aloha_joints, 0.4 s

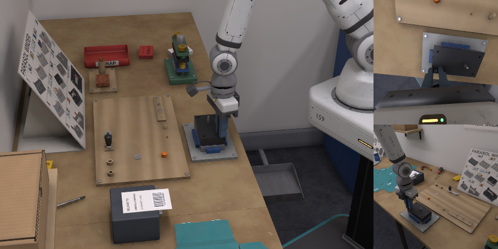R joints 35 34 132 0 14 161, 371 -219 59, -1 0 -100, -28 -96 0, 13. Torso joints 525. Base. Camera 1316 889 1020, -50 -67 -54, -80 60 0
[0.615, 0.601, 2.301, 0.000, 0.248, 2.815, 0.12, 0.525, 0.000, 0.000, 0.000]

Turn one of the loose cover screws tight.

[0.610, 0.598, 2.302, -0.026, 0.248, 2.038, 0.12, 0.525, 0.000, 0.000, 0.000]
